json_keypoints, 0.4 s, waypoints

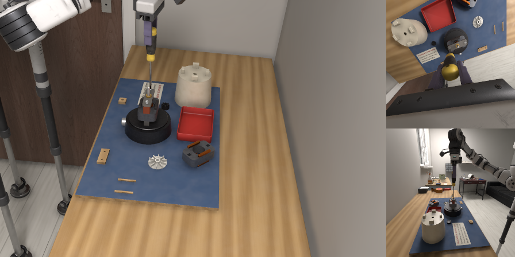R 641 48 317, 0 0 -100, 18 -98 0, 32. Base. Camera 1122 -900 827, -26 75 -61, 92 38 8
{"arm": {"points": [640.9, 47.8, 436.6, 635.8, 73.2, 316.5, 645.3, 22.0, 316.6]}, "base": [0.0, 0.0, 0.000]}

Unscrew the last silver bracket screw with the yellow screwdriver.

{"arm": {"points": [641.0, 48.1, 444.2, 642.0, 57.9, 324.2, 638.9, 38.1, 324.3]}, "base": [-0.1, -0.3, 0.000]}
